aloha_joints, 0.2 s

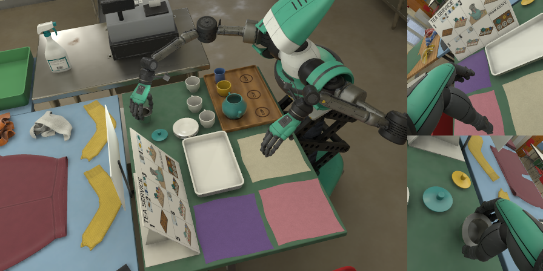R joints 114 36 -105 57 114 -51 -21, 729 -220 65, 0 0 -100, 82 58 -1, 61, tips 15 11 124, 21 85 125, 4 87 125, -13 85 122, -27 83 109. L joints 98 103 -49 136 94 -82 35, 400 332 213, 0 1 -100, -100 0 0, 96, tips 15 12 123, 21 -106 124, 4 -106 125, -13 -107 122, -28 -104 102. Torso joints 144. Base. Camera 968 1095 1282, -24 -64 -73, -90 43 -7
[1.706, 1.799, -0.855, 2.366, 1.645, -1.427, 0.618, 1.00, 0.015, 0.012, 0.123, 0.021, -0.106, 0.124, 0.004, -0.106, 0.125, -0.013, -0.107, 0.122, -0.028, -0.104, 0.102, 1.986, 0.635, -1.832, 0.990, 1.985, -0.887, -0.368, 0.63, 0.015, 0.011, 0.124, 0.021, 0.085, 0.125, 0.004, 0.087, 0.125, -0.013, 0.085, 0.122, -0.027, 0.083, 0.109, 0.144, 0.000, 0.000, 0.000]

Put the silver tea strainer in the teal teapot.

[1.707, 1.798, -0.853, 2.366, 1.646, -1.428, 0.618, 1.00, 0.015, 0.012, 0.123, 0.021, -0.106, 0.124, 0.004, -0.106, 0.125, -0.013, -0.107, 0.122, -0.028, -0.104, 0.102, 2.007, 0.633, -1.844, 0.988, 1.999, -0.897, -0.368, 0.48, 0.015, 0.023, 0.123, 0.021, 0.079, 0.125, 0.004, 0.084, 0.125, -0.013, 0.085, 0.122, -0.027, 0.083, 0.109, 0.144, 0.000, 0.000, 0.000]
